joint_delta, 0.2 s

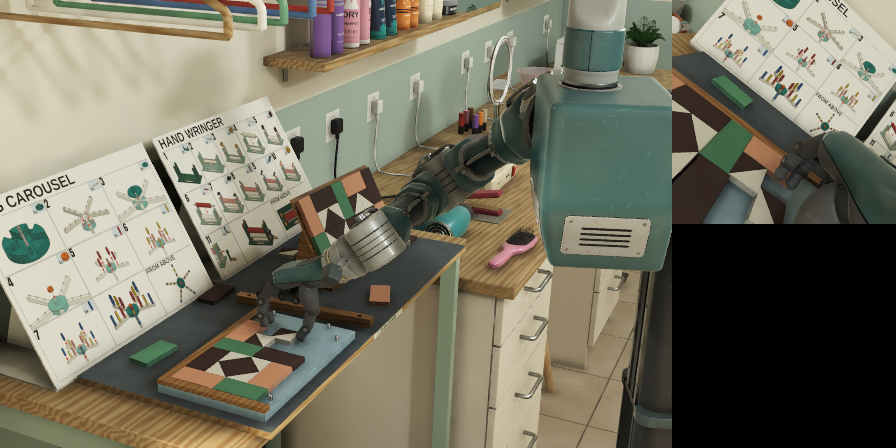R joints 40 46 -74 126 -1 -93 91, 474 -128 929, 23 -7 -97, 92 -31 24, 46, tips 15 14 125, 23 76 125, 6 75 126, -10 41 63, -22 40 57. Torso joints 788. Base. Camera 246 1249 1609, 10 -93 -34, -99 -11 1

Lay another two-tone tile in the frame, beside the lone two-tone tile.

R517501496478511518498498t500501499i500500500m500500500r500500501l500500502 B500500500
